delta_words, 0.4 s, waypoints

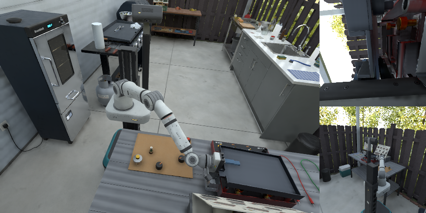R 434 736 470, 99 -1 -12, 1 100 -1, 26. Base. Camera 1726, 4 63 78, 100 -7 0

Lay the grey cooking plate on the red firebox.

R left 4 down 15 away 2 tipnear 1 tipright 3 close 26 B500500500
